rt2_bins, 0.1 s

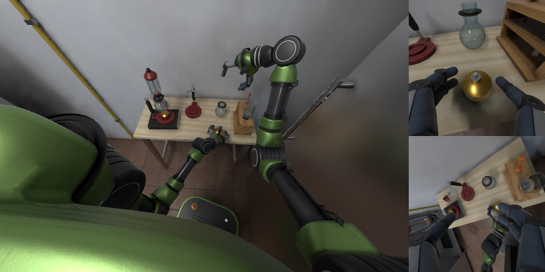R 627 93 373, 26 38 -89, -2 -92 -40, 76, tips 0 -47 146, 12 46 147, -12 46 147. L 584 111 33, 86 15 -48, 9 -99 -15, 68, tips 0 43 145, 12 -42 147, -12 -42 147. Camera 98 25 751, 49 19 -85, 36 -93 0

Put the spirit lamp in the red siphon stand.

0 128 128 128 128 128 128 100 128 128 128 128 128 128 128 128 128 128 128 128 128 128 128 117 128 128 128 128 128 128 128 128 128
